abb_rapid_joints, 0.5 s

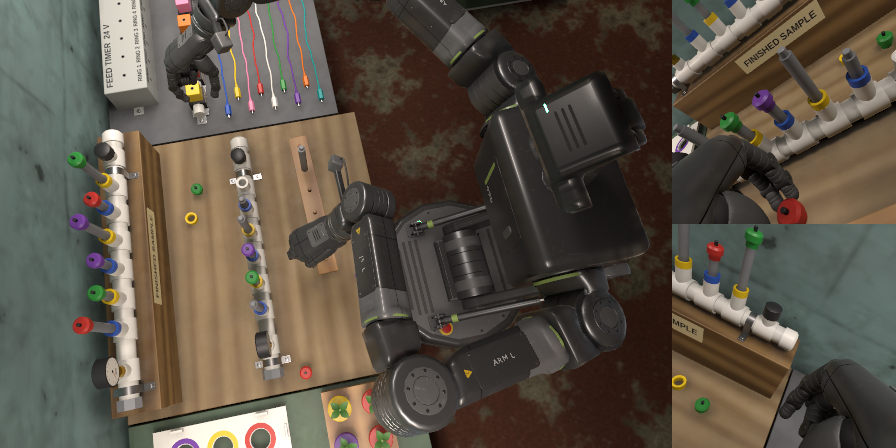R joints 118 56 -92 76 95 -67 26, 634 -339 212, 0 25 -97, 100 -1 0, 25, tips 16 19 124, 15 75 125, 6 44 74, -10 41 66, -21 39 59. L joints 118 12 -101 110 68 -89 110, 471 -23 91, 1 0 -100, -98 -18 -1, 18, tips 15 -30 124, 23 -63 125, 5 -63 125, -9 -40 58, -21 -39 53. Torso joints 181. Base. Camera 464 193 991, -6 -27 -96, -98 19 0
T_ROB_R: MoveAbsJ [118.2,55.8,-91.8,75.7,94.8,-66.6,26.0], vmax, fine, tool0;
T_ROB_R: g_MoveTo 25.4;
T_ROB_R: Set_thumb [15.6,18.8,124.3];
T_ROB_R: Set_index [15.3,74.9,125.0];
T_ROB_R: Set_middle [6.1,43.5,73.7];
T_ROB_R: Set_ring [-9.6,40.5,66.1];
T_ROB_R: Set_little [-21.0,39.2,59.4];
T_ROB_L: MoveAbsJ [117.5,11.9,-101.3,110.2,68.3,-88.8,110.0], vmax, fine, tool0;
T_ROB_L: g_MoveTo 17.7;
T_ROB_L: Set_thumb [15.3,-30.2,123.5];
T_ROB_L: Set_index [23.3,-63.0,125.0];
T_ROB_L: Set_middle [5.3,-62.8,124.9];
T_ROB_L: Set_ring [-9.4,-39.6,58.5];
T_ROB_L: Set_little [-20.9,-39.1,53.0];
Set_torso [180.5];
Set_base [0.0,0.0,0.0];

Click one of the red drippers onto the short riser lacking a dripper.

T_ROB_R: MoveAbsJ [118.2,55.7,-91.9,75.8,94.7,-66.6,26.2], vmax, fine, tool0;
T_ROB_R: Set_thumb [15.7,18.7,124.3];
T_ROB_R: Set_middle [6.1,43.5,73.9];
T_ROB_R: Set_ring [-9.7,40.7,66.1];
T_ROB_R: Set_little [-20.9,38.7,59.2];
T_ROB_L: MoveAbsJ [117.4,-1.5,-95.7,84.5,70.8,-84.8,90.7], vmax, fine, tool0;
T_ROB_L: g_MoveTo 2.6;
T_ROB_L: Set_thumb [17.2,-55.8,114.0];
T_ROB_L: Set_index [21.3,-49.0,120.5];
T_ROB_L: Set_middle [5.3,-50.8,119.5];
T_ROB_L: Set_ring [-10.4,-41.4,56.7];
T_ROB_L: Set_little [-21.2,-41.0,50.9];
Set_base [0.1,0.0,0.0];
